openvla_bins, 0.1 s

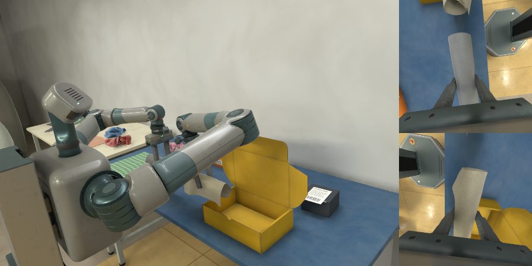R 24 205 1267, 29 95 8, 74 -28 61, 57. L -176 154 1494, 11 95 31, -74 28 -61, 51. Base. Camera 751, -11 -95 -31

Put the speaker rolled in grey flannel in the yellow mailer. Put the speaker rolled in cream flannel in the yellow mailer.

128 128 128 128 128 128 95 128 128 128 128 128 128 72 127 124 128
